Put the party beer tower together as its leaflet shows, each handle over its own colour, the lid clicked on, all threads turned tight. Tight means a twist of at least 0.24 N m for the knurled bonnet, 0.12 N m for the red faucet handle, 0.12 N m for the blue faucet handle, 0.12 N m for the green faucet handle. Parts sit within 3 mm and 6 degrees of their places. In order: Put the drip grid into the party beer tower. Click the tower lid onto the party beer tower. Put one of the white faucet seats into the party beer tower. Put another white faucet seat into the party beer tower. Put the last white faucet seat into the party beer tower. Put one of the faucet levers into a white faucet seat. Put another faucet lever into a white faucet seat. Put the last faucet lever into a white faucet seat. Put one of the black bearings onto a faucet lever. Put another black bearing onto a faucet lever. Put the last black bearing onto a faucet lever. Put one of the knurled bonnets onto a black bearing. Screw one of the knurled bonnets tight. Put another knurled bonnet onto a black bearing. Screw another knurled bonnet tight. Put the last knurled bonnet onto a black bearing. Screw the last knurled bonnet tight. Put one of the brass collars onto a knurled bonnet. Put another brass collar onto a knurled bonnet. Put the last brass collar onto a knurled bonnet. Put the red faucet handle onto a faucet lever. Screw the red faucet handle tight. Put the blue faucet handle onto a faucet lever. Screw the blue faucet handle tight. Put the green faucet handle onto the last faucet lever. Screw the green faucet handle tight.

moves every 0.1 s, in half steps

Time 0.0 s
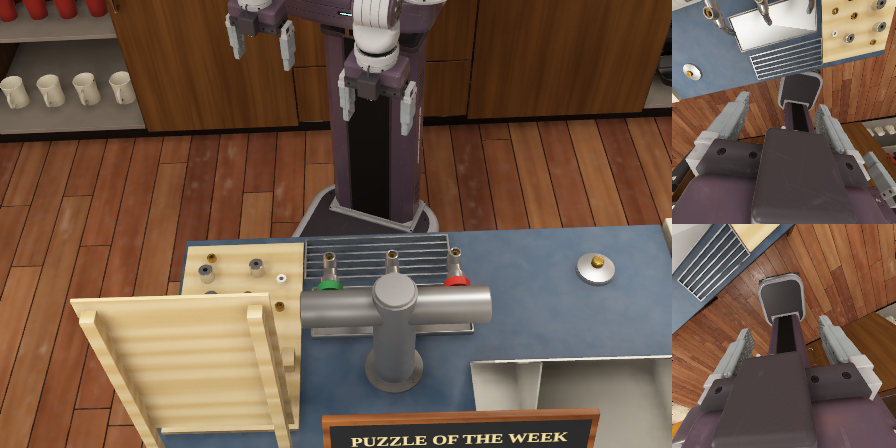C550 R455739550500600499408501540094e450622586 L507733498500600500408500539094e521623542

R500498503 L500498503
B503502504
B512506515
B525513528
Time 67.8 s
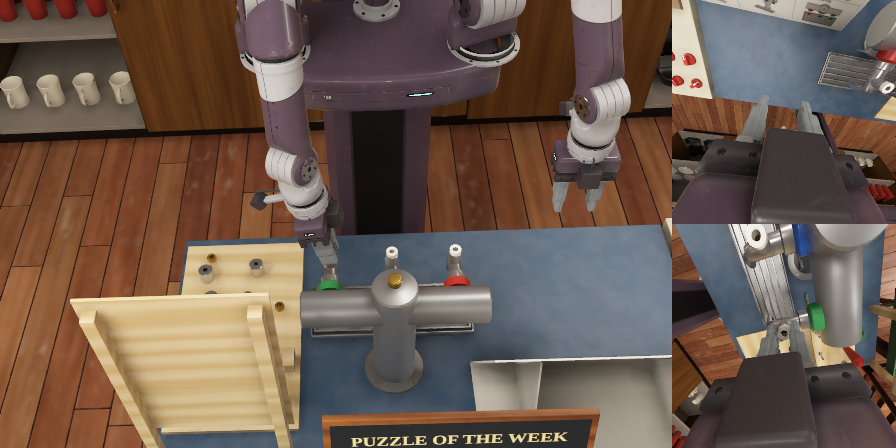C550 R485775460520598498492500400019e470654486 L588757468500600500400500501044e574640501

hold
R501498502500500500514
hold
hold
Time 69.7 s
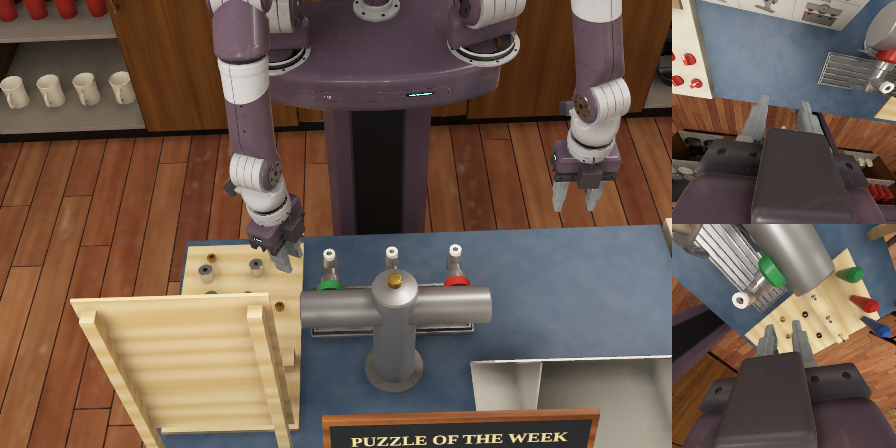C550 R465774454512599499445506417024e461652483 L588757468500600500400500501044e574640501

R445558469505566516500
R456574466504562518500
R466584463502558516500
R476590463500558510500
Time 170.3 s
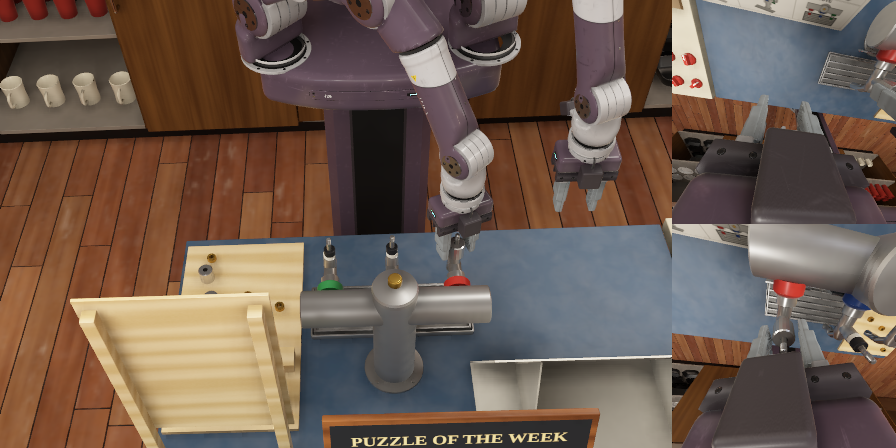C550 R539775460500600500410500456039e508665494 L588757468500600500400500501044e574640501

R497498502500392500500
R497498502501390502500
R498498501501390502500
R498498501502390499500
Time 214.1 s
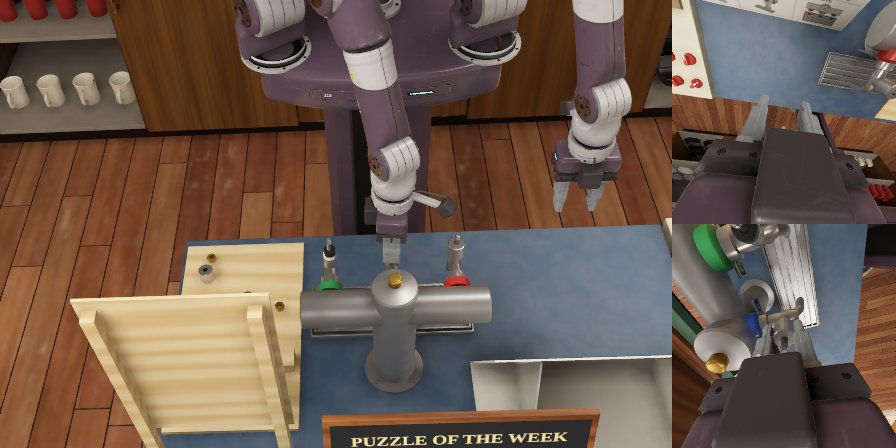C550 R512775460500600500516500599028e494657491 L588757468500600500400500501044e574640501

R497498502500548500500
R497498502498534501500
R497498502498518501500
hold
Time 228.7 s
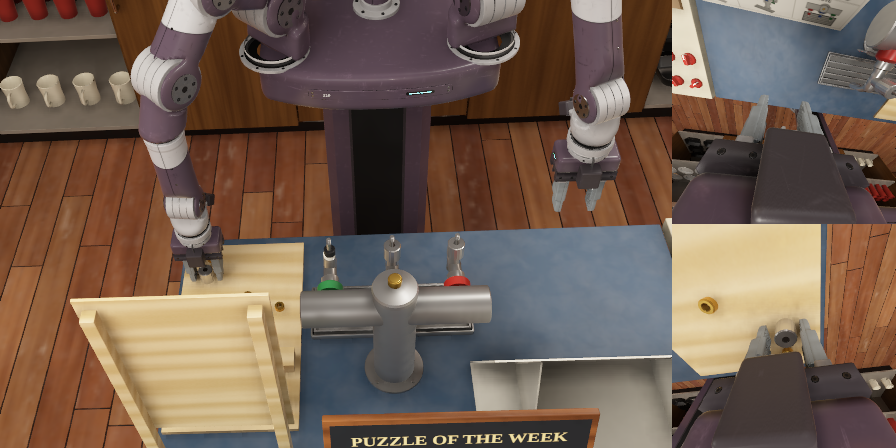C550 R416831493500600500400500500043e423705499 L588757468500600500400500501044e574640501

hold
hold
R501500502500500500460
R501500502500500500460
R498498501500500500461
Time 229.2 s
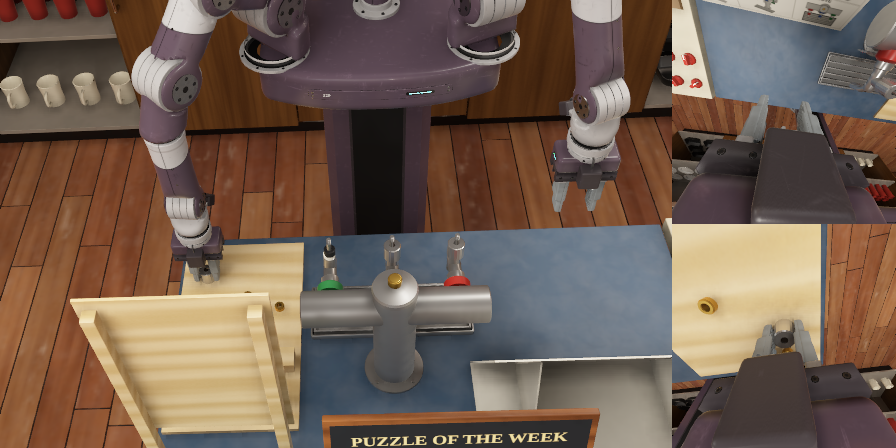C550 R416831492500600500400500500029e423705499 L588757468500600500400500501044e574640501

hold
R501498502
hold
hold
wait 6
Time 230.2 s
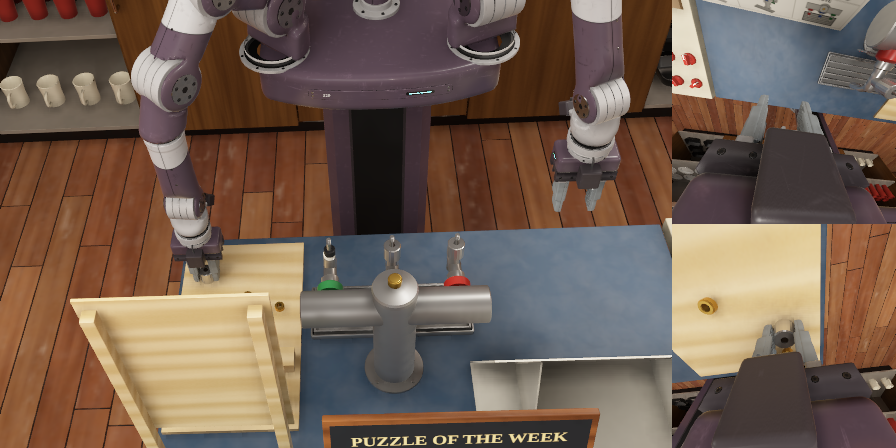C550 R416831492500600500400500500029e423705499 L588757468500600500400500501044e574640501

Re492498493
Re485498487
Re497500500
Re496500498
Re496498498
Re495498496
R500496500e429496426
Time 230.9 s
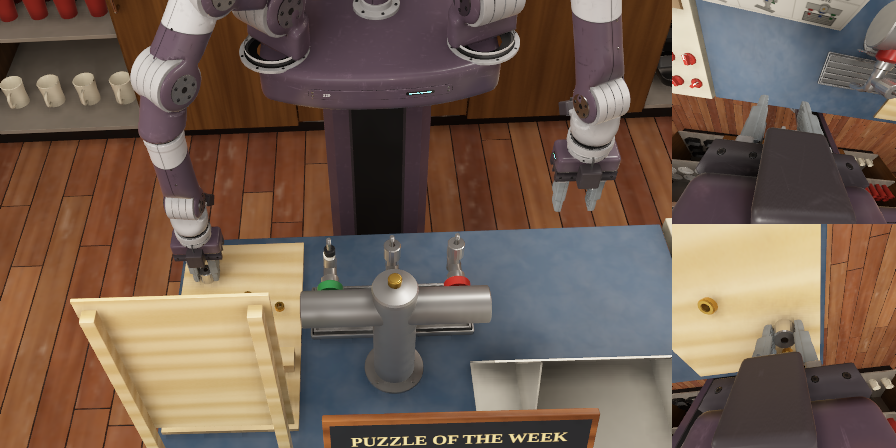C550 R416831492500600500400500500029e423705499 L588757468500600500400500501044e574640501

R500482500e427482422 Le499498498
R496462511
R510442503501488502500
R530424489500470500500
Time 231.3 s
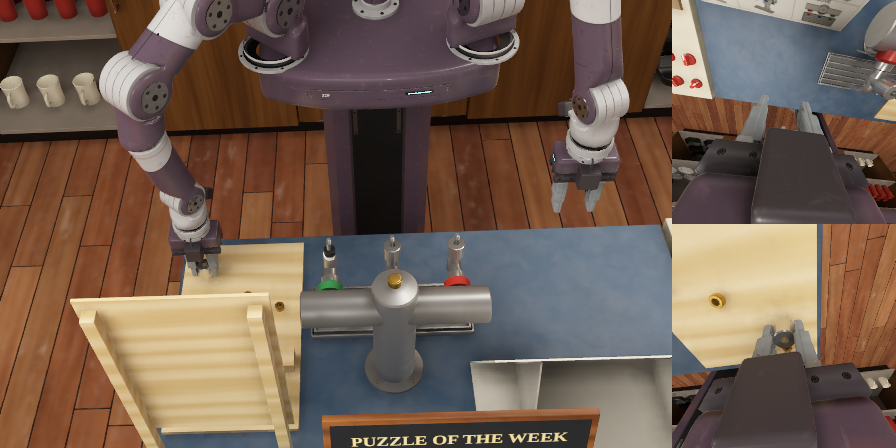C550 R417824492500600500400500497029e415697488 L588757468501600500400501501044e574640500

R546418482500456500500
R556422474499450498500
R563426471499444498500
R567428468500440497500
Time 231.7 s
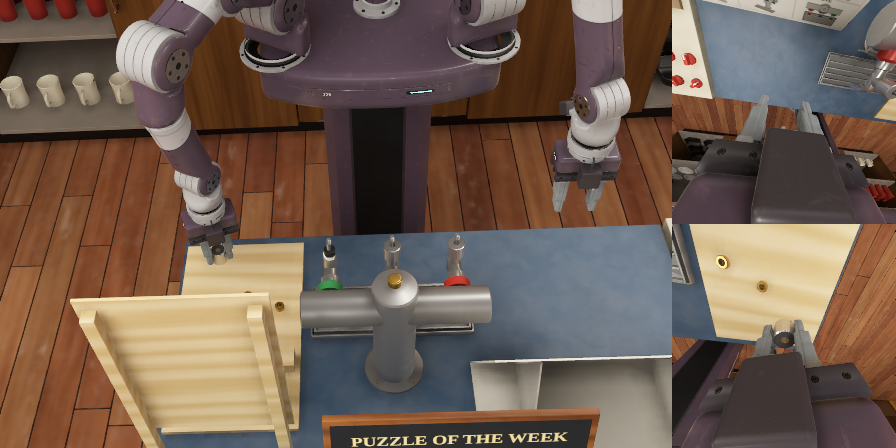C550 R429807486499600500408499462029e427680483 L588757468500600500400500501044e574640500

R568428470500438497500
R568430470500438497500
R568430470499438498500
R567430468499436498500
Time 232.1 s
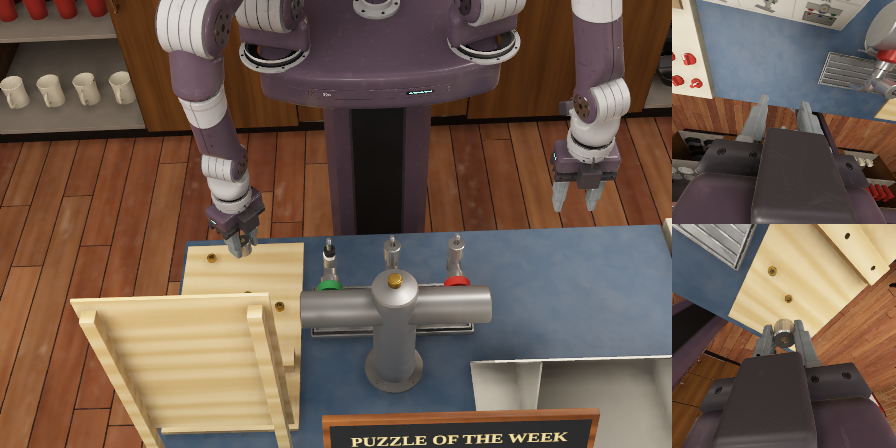C550 R444791479499600500435499424029e445665482 L588757468500600500400500501044e574639500

R567430468502436499500
R565430470502438499500
R563432471500438500500e561444526
R566434471499436498500e554448534
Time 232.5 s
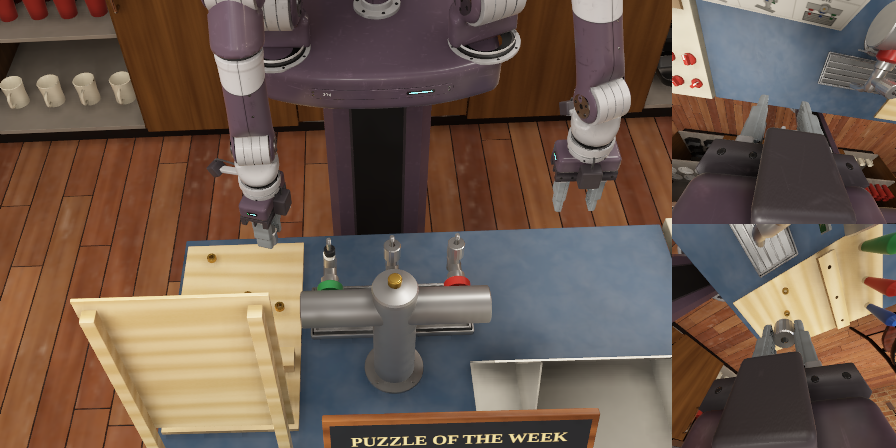C550 R458776472499600500476500403029e460651487 L588757468500600500400500501044e574640501

R568430470500436497500e548452539
R567430468502438499500e543456532 Le499498498
R570438466502438499500
R571452465502440499500
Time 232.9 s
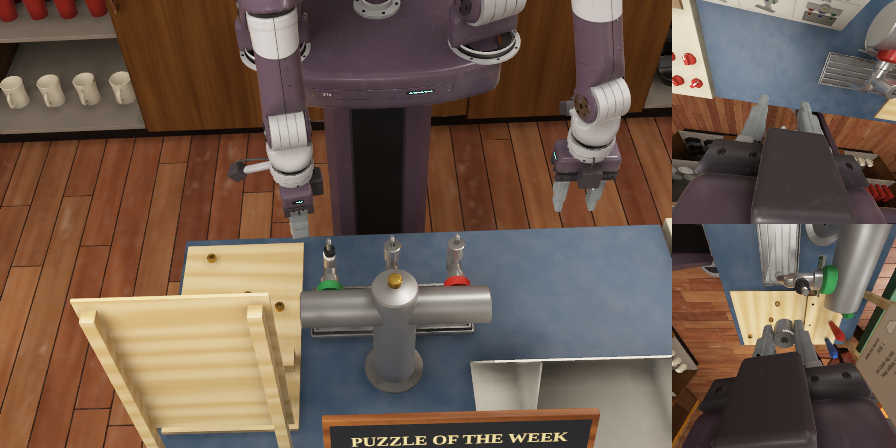C550 R474762465499600500523500403029e470641494 L588757468500600500400500501044e574640501

R558472470499452498500
R541488478499464498500
R526496488499480498500
hold
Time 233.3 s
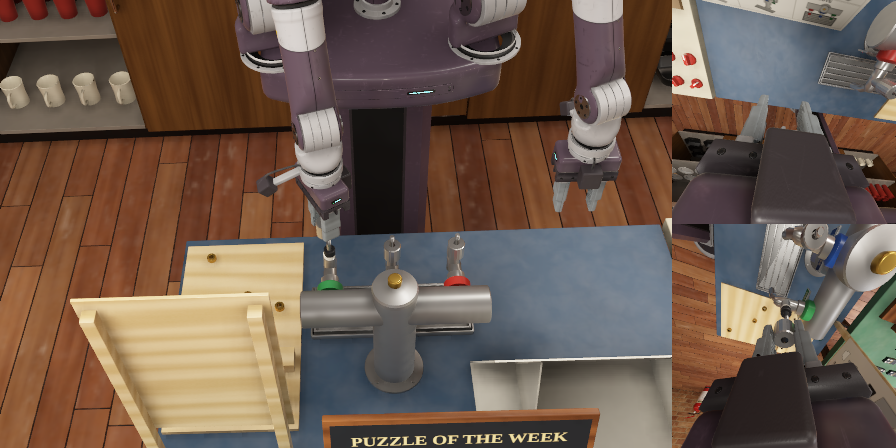C550 R484758460500600500549500413029e475641495 L588757468500600500400500501044e574640501

R502498499
hold
R498498501500498500500
hold
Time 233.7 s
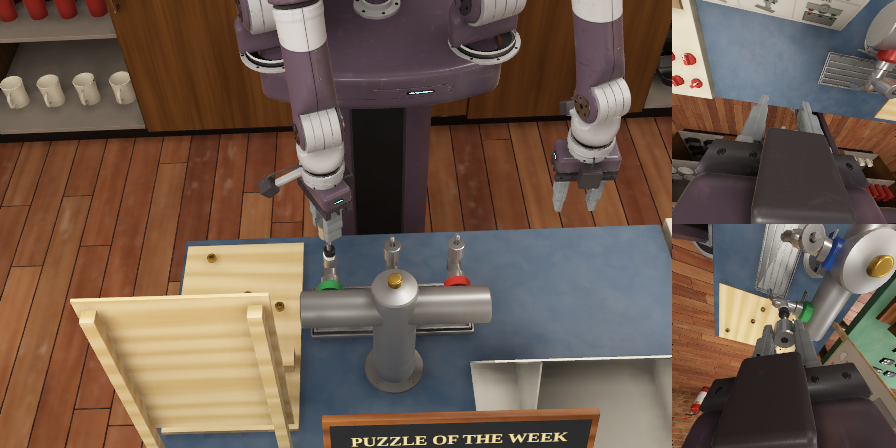C550 R484758460500600500550500413029e475641495 L588757468500600500400500501044e574640501

R498498501500500500500
hold
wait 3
R500502503
R500506503
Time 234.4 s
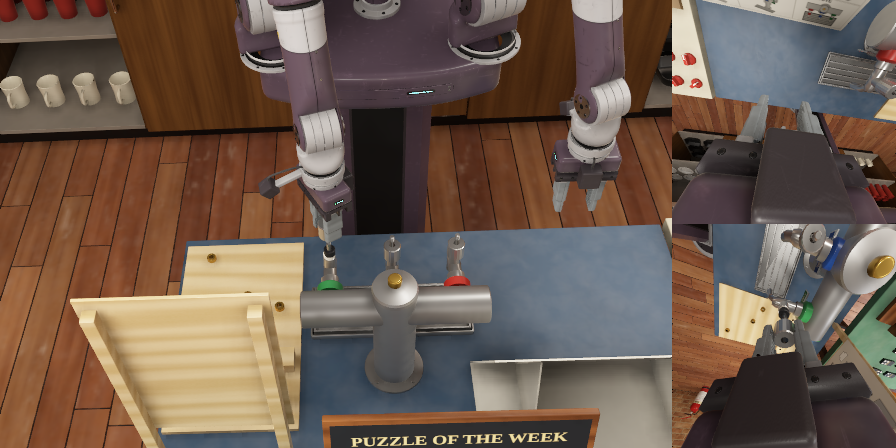C550 R484759460500600500550500413029e475641495 L588757468500600500400500501044e574640501

R500508503
R500508503
R500508503
R497510502
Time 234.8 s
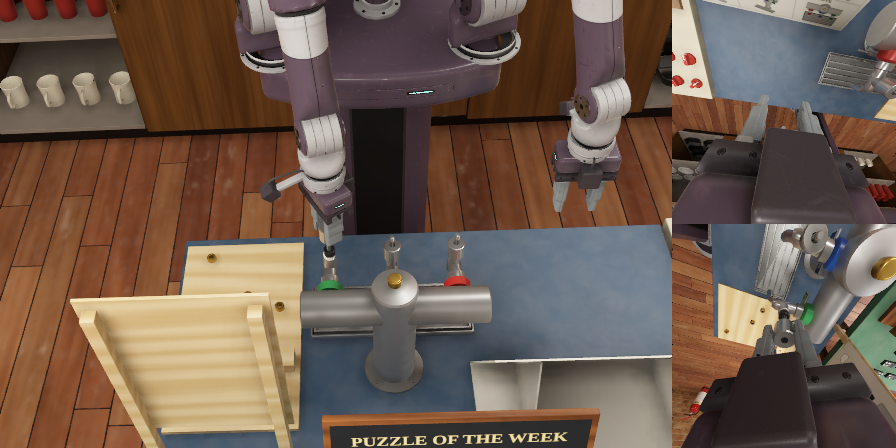C550 R484761460500600500550500413029e476643493 L588757468500600500400500501044e574640501

R497510502
R498508501
R500508503
R500508503
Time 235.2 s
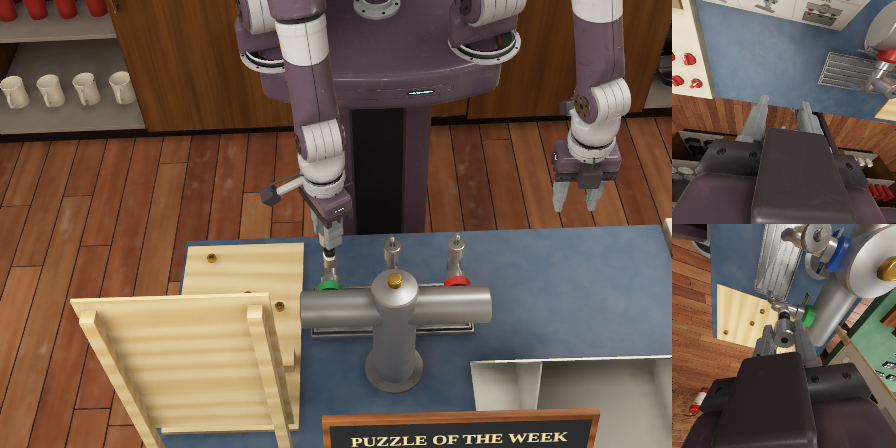C550 R484763460500600500550500413029e476644492 L588757468500600500400500501044e574640501

R500508503
R498510501
R498510501
R498508501
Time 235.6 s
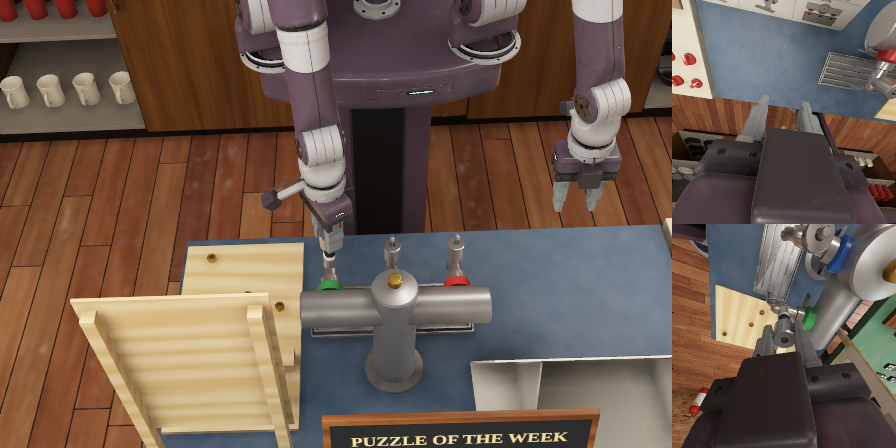C550 R484766460500600500550500413029e476646490 L588757468500600500400500501044e574640501

R500508503
R498508504
R498508504
R498508501
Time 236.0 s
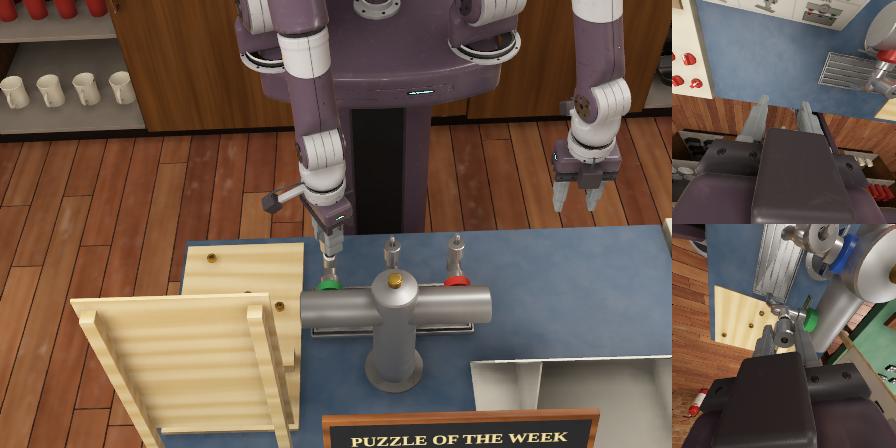C550 R484768460500600500550500413029e477647489 L588757468500600500400500501044e574640501

R498510501
R498510501
R500508503
R500508503
